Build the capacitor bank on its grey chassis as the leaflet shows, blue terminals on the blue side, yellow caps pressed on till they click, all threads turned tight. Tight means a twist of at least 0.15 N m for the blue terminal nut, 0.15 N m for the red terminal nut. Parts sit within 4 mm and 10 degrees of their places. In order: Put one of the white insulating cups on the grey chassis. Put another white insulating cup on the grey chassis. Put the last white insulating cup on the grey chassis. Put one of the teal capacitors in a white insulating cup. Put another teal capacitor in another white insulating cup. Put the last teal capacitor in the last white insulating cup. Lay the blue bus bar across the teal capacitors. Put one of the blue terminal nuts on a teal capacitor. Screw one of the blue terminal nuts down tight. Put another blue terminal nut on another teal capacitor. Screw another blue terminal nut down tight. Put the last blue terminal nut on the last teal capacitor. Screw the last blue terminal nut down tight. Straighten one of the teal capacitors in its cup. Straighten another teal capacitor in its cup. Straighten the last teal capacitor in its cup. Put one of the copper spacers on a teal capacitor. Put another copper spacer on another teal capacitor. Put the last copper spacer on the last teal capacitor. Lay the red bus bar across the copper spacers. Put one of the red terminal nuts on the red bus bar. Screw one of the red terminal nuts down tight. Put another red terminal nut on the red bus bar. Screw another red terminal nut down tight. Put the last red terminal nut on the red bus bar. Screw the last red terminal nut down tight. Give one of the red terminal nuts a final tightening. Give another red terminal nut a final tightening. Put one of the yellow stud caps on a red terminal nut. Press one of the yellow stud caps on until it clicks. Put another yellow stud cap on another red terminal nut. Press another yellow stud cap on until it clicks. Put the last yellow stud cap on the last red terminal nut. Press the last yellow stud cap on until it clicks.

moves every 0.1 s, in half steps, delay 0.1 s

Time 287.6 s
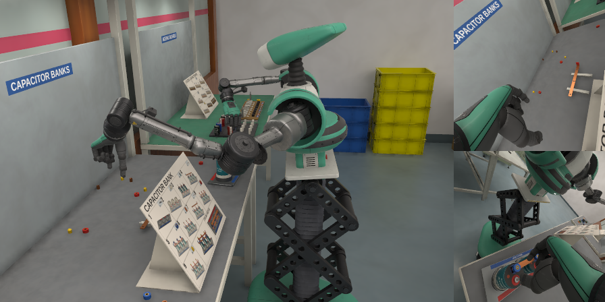C521 R508649712500600501534501406016t515525624i515569625m506544574r490540566l479539559e577597744 L415619518501600500567500426042t515491625i515412626m506456574r490460566l479461559e504601509

R458478546498538501500 L472560414498494501500t500492500i500512500
R459484545498538501500 L493568417498494501500t500498499i500504499
R459488545500538500500 L511572423498494501500t501488498i501513498m500500497r500500498l500500499
R459490542500538500500 L529576426498494501500t500499500i500503500m501500500r500501500l500500501
R461490541501538502500 L540576435498494501500t501493499i501509499m500500499r500500499l500501500
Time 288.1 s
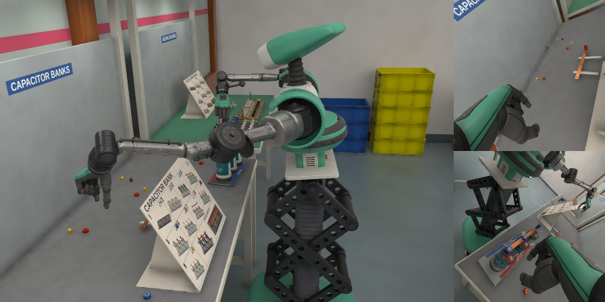C521 R497644724501600500501500400016t515525624i515569625m506544574r490540566l479539559e575596744 L410635498500600501570500429020t515477624i515428625m506456573r490460565l479461559e497597516

R463490539501538502500 L552580443t499505501i499497501m500500502r500500501l500500501
R463490539501538502500 L559578453498496501500t500504501
R464492541500538500500 L564578462500494500500e585544439
R462494542500538500500 L565580469500494500500e583528446
R462494542501538502500 L563584473502496499500e573514459
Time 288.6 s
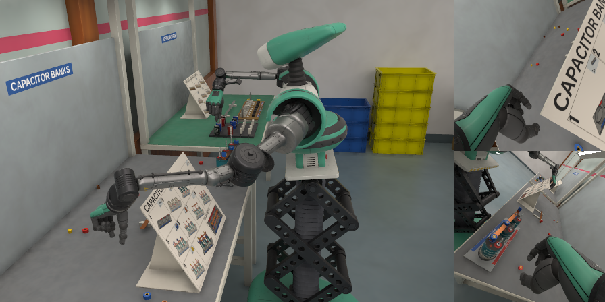C521 R486642735501600500465500406016t515525624i515569625m506544574r490540566l479539559e571595744 L425657483500600500574500432021t515478625i515429626m506457575r490460566l479461560e517611501

R461492541501538502500 L560584475500496500500e564510467
R459494542501538502500e487490500 L552590478502496499500e547512481
R458494543501538502500 L543588480500496500500
R458496546500538503500 L527576482
R458500546500538500500 L515556487500498500500
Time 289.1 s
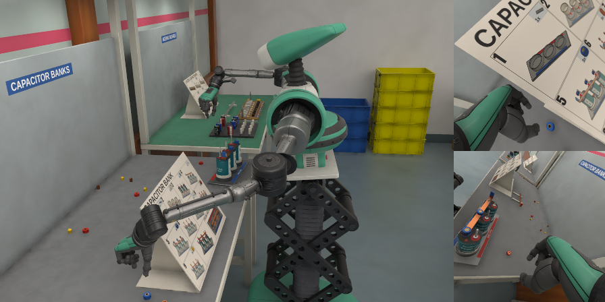C521 R476640746500600500436500423016t515525624i515569625m506544574r490540566l479539559e568593744 L438679478500600500576500435021t515478625i515428626m506456575r490460566l479461560e527614496

R455502549500538500500 L506528495
R453504547500534500500 L502510499
R463508539501528502500 L500500500
R472510529501520502500
R486508517501512502500
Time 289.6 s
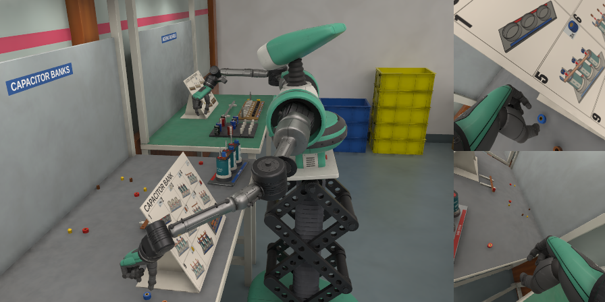C521 R466641756500600500417500444016t515525624i515569625m506544574r490540566l479539559e561592744 L440684476500600500576500435021t515478625i515428626m506456575r490460566l479461560e526616497

hold
hold
hold
L502514499
L502528499
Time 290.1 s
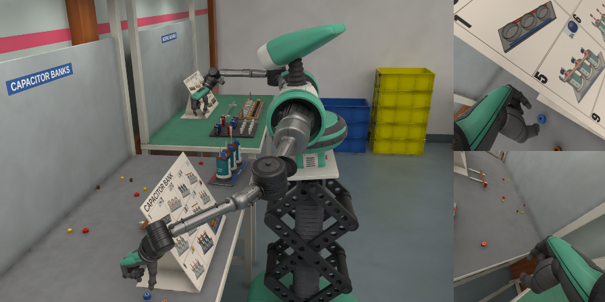C521 R464642759500600500414500448016t515525624i515569625m506544574r490540566l479539559e560592743 L440684476500600500576500435021t515478625i515428626m506456575r490460566l479461560e527616497

L503538500
L502536499
L502534499
L500528500
R500500500 L501516502
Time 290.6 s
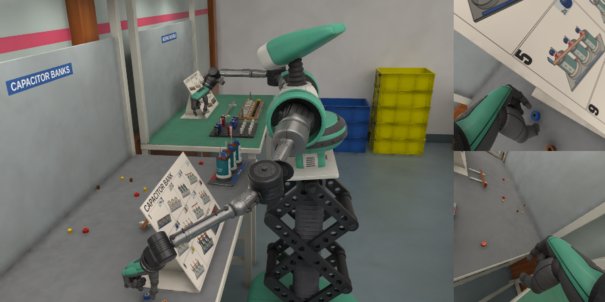C521 R464642759500600501414500448016t515525624i515569625m506544574r490540566l479539559e560592743 L440692476500600500576500435021t515478625i515428626m506456575r490460566l479461560e524621500

hold
L500500500
Lt500495500i500504500
Lt500493500i500506500
Lt500493500i500506500
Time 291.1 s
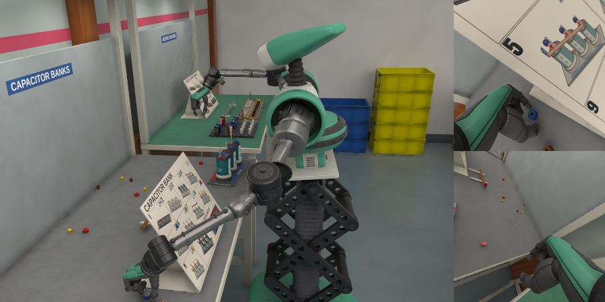C521 R464643759500600500414500448016t515525624i515569625m506544574r490540566l479539559e560592743 L440694476500600500576500435020t515477625i515429626m506457575r490460566l479461560e523622500

Lt500494500i500506500
Lt500495500i501506500
Lt500494500i501506500
Lt500496499i500504499
Lt501492497i501508497m500500498r500500498l500500498
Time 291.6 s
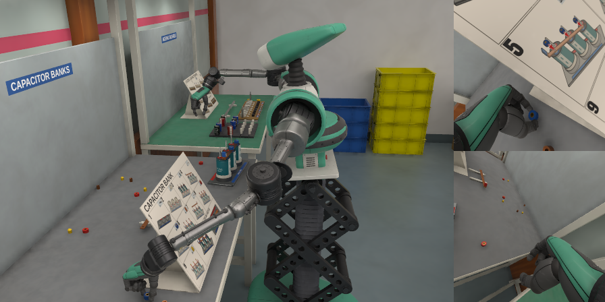C521 R464643759500600500414500448016t515525624i515569625m506544574r490540566l479539559e560592743 L440694476500600500576500435009t515470625i516437626m507456575r490460566l479461560e523622500

Lt501487496i502512496m500500497r500500497
Lt501487496m500500497r500500497l501500497
Lm500500497r500500497
Lm500500497r500500497l501499498
Lm500500497r500500497l501500498
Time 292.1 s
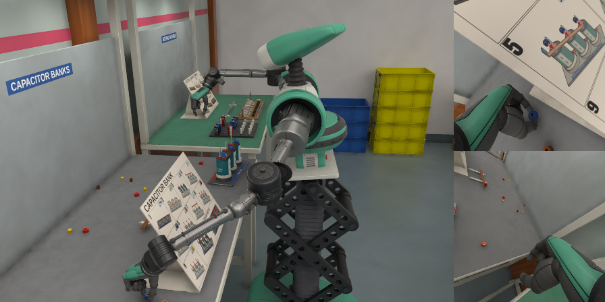C521 R464643759500600500415500448016t515525624i515569625m506544574r490540566l479539559e560592743 L440695476500600500576500435007t515469624i516438626m507456571r490460562l479461557e523622500

Lm500500497r500500497l500500498
hold
Lm500500497r500499497l500500498
hold
L500494500m500500497l500499498
L500472500
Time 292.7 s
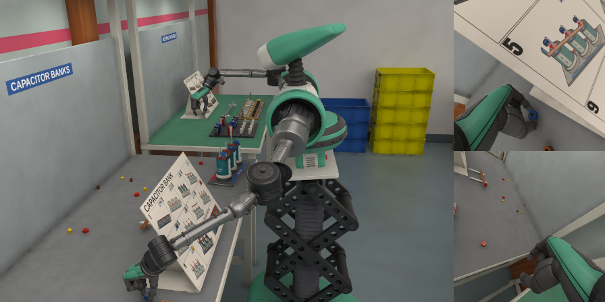C521 R464643759500600500414500448016t515525624i515569625m506544574r490540566l479539559e560592743 L440694476500600500576500435007t515469624i516437626m507456565r490459557l479460552e523622500

L499444498m500499498r499499499
L493416501
L485402504t502489496r500498499l500499499
L468394509
L453398513
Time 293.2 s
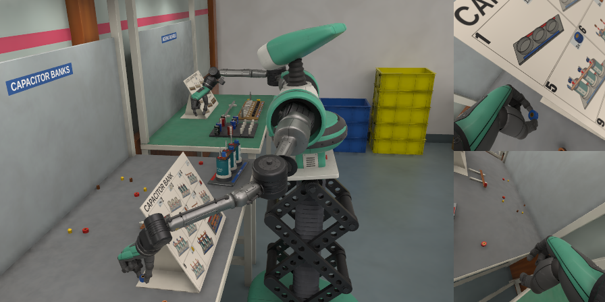C521 R464642759500600501414500448016t515525624i515569625m506544574r490540566l479539559e560592743 L437674477500600500576500435008t516469624i516438626m507455563r490457556l478458551e526614496

L439408520
L429416528
L423426539
L422432550
L422440563
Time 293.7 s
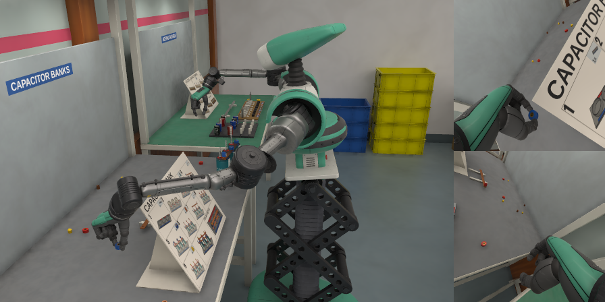C521 R464643758500600501414500448016t515525624i515569625m506544574r490540566l479539559e560592743 L421655484500600500576500435008t516469624i516438626m507455563r490457556l478458551e512611504

L424448572
L432456584
L442462593
L456470600
L468476605e500516500
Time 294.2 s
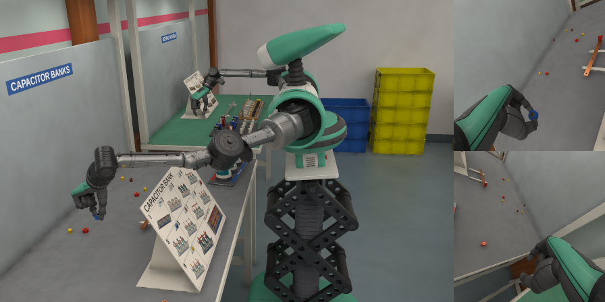C521 R464643759500600501414500448016t515525624i515569625m506544574r490540566l479539559e560592743 L404643504500600500576500435008t516469624i516438626m507455563r490457556l478458551e496603517

L482484609
L493486613
L507492614503502500500
L514492613
L523496611502506499500
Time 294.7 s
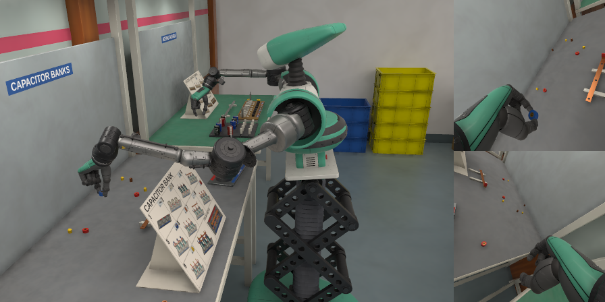C521 R464643759500600500415500448016t515525624i515569625m506544574r490540566l479539559e560592743 L400640533500600500576500435008t516469624i516438626m507455563r490457556l478458551e498609516

L529496612500508500500
L535498609500508500500
L540500607502508499500e506510498
L546502605502508499500
L549502602502510499500
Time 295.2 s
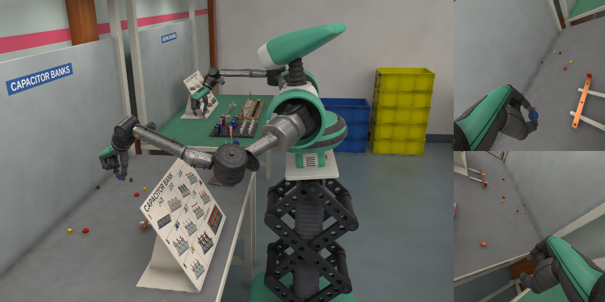C521 R464642759500600500415500448016t515525624i515569625m506544574r490540566l479539559e560592743 L410640563500600500571500430008t516469624i516438626m507455563r490457556l478458551e500614516

L554502601500510500500
L557502601500508500500
L560504599502508499500
L561506598502508499500
L564504595500510500500
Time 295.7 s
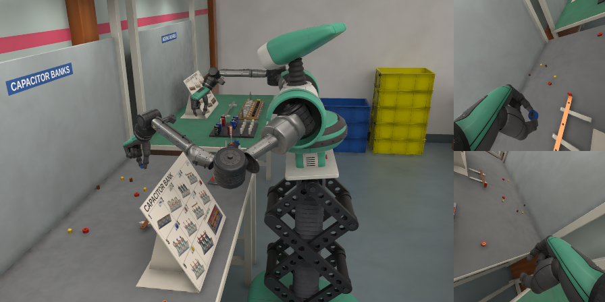C521 R464643759500600500415500448016t515525624i515569625m506544574r490540566l479539559e560592743 L424641589500600500566500425008t516469624i516438626m507455563r490457556l478458551e499618518

L566504594500510500500e489508517
L567506592502508499500e487508522
L569506591502508499500e485510526
L572506589500508500500t502489498i501512496r499500500
L573508587500510500500
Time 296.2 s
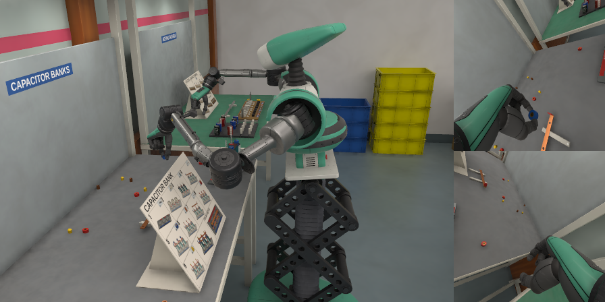C521 R464643759500600500414500448016t515525624i515569625m506544574r490540566l479539559e560592743 L441642613500600500560500420008t516469624i516438626m507455563r490457556l478458551e496620524

L575508586502510499500
L575508586502508499500
L578508583500508500500
L579508585500508500500
L581510581500510500500
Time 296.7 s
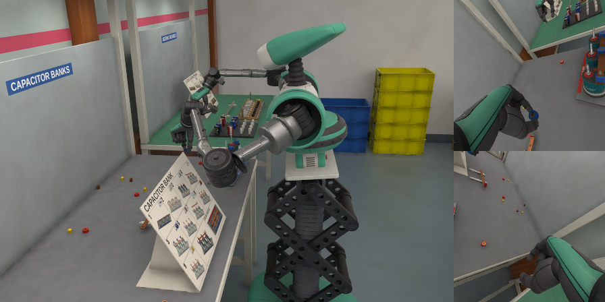C521 R464643759500600501414500448016t515525624i515569625m506544574r490540566l479539559e560592743 L460645635500600500553500415008t517470625i515438625m507455563r490457556l478458551e491624536

L581512581502508499500
L581514578502508499500
L584514578500508500500
L586516574500510500500
L585518573500510500500e497508571
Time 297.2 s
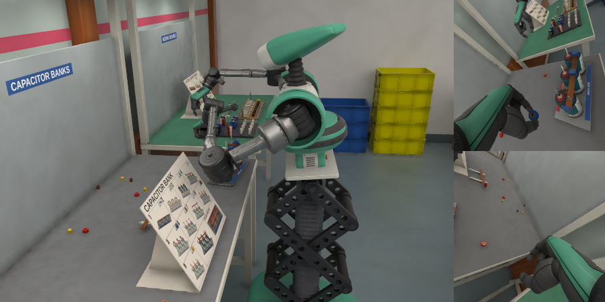C521 R464643759500600501414500448016t515525624i515569625m506544574r490540566l479539559e560592743 L481648655500600500547500412008t517470625i515438625m507455563r490457556l478458551e489628553

L579526566502508499500e502510564
L572530557500506500500
L549536537500504500500t500488496
L527534519500504500500
L508524506502502499500
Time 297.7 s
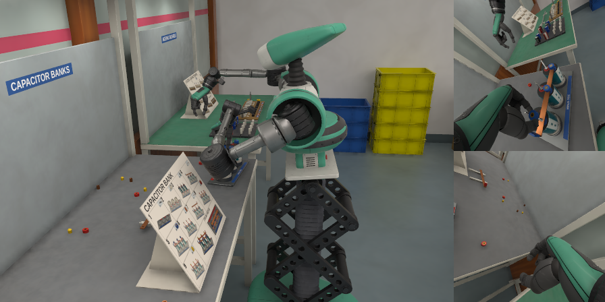C521 R464643759500600500415500448016t515525624i515569625m506544574r490540566l479539559e560592743 L496655668500600500542500409008t516469625i515438625m507455563r490457556l478458551e489631565

hold
hold
hold
hold
L497502497
L495504494
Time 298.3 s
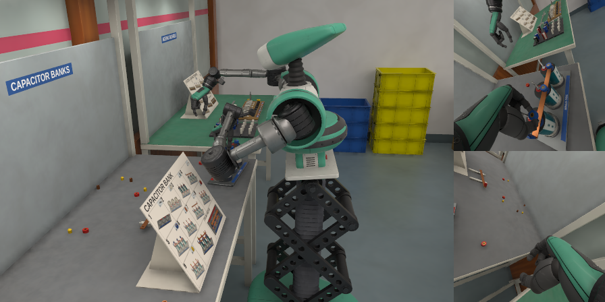C521 R464643759500600500414500448016t515525624i515569625m506544574r490540566l479539559e560592743 L496658668500600500542500409008t516469624i515438625m507455563r490457556l478458551e490632565

L494506492
L494506492
L496508495
L499508498
L500510500
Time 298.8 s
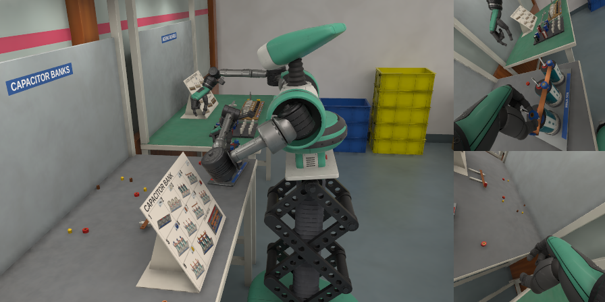C521 R464643759500600500414500448016t515525624i515569625m506544574r490540566l479539559e560592743 L495659667500600500542500409008t516469624i515438625m507455563r490457556l478458551e491633563

L500510500
L500510500
L500510500
L502510499
L502510499
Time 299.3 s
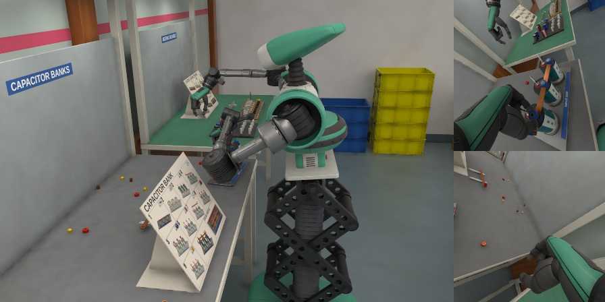C521 R464643759500600500414500448016t515525624i515569625m506544574r490540566l479539559e560592743 L495662667500600500542500409008t516469624i515438625m507455563r490457556l478458551e491634562

hold
L499502498
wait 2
Lt500494499i501506499
Lt499500500i500501500
Lt500501500i500499500
Lt500501500i500499500
Lt500502500i500498500
Lt500503500i500498500
hold
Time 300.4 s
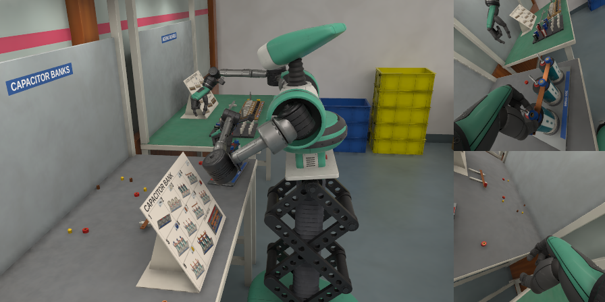C521 R464643759500600500414500448016t515525624i515569625m506544574r490540566l479539559e560592743 L495663667500600500541500409011t515471625i515435626m507455563r490457556l478458551e492635562

hold
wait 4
L502500499
L504498499
L506496500
hold
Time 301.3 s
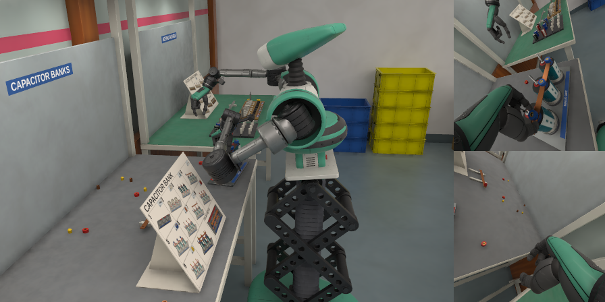C521 R464643759500600500414500448016t515525624i515569625m506544574r490540566l479539559e560592743 L495663666500600500542500409015t515474625i515434626m507455563r490457556l478458551e492635562

hold
hold
Lt500494500i501507500m499501511r500503510l501503509
hold
Lt500494500i500502500
Lt500498500i500505499
